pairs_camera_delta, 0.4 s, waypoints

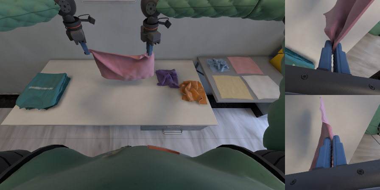R 37 -236 573, 0 55 83, 49 73 -48, 5. L -309 -242 573, 0 55 83, 41 76 -50, 5. Base. Head 0 56. Camera 1578, 0 -55 -83

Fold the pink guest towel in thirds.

R: position x=+7 y=+0 z=+1 rotation rx=+0.0 ry=+0.2 rz=+0.1 grip=-2 | L: position x=-11 y=+0 z=+0 rotation rx=+0.0 ry=+0.1 rz=+0.2 grip=-2 | base forward=+0 left=+0 turn_left=+0.0 | head pan=+0.1 tilt=+0.0
